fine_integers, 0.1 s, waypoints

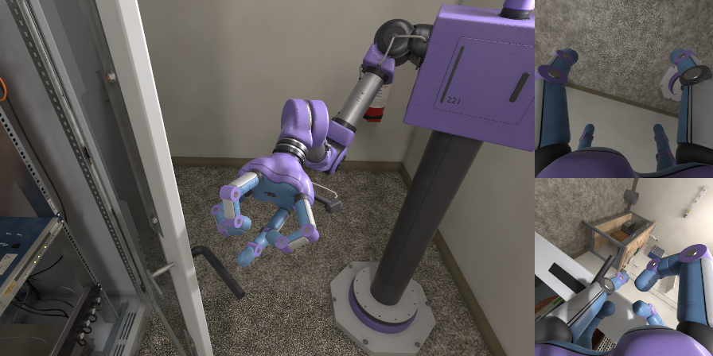R 802 -326 1182, 91 3 -41, 40 -31 86, 14, tips 0 0 179, 34 0 132, 0 34 132, -34 0 132. L 736 258 892, 0 0 -100, 0 -100 0, 195, tips 0 110 179, 110 0 179, 0 -110 179, -110 0 179. Camera 1062 -165 1582, -70 -34 -63, -45 89 2
80228,-32601,118189,17820,13213,11855,1433,0,11,17860,3444,37,13204,1,3405,13242,-3444,13,13200,73592,25808,89233,-31400,5,-12,19540,0,10979,17881,10987,-4,17877,-2,-10986,17877,-10987,2,17877

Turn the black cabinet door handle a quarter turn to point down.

83128,-33954,116189,18584,11584,8560,1388,0,56,17860,3454,38,13195,5,3392,13261,-3454,9,13191,73626,25822,89223,-31410,0,-15,19540,0,10979,17881,10987,-4,17877,-2,-10987,17877,-10987,2,17876
